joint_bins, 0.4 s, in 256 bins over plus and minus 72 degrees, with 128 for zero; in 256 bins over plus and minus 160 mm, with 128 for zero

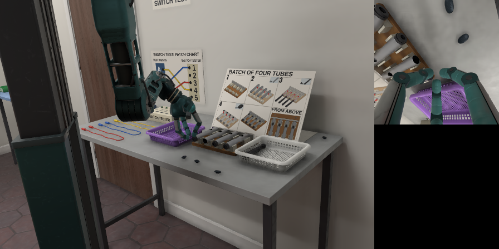R joints -70 4 98 -48 -94 -86, 299 303 71, 21 14 -97, -88 45 -12, 14, tips 0 -16 152, 13 8 152, -13 8 152. Torso joints 769. Base. Camera 90 -818 458, 17 94 -29, 98 -20 -8

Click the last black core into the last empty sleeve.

156 136 125 134 124 114 67 128 122 128 134 131 128 122 131 128 128 128 128 128
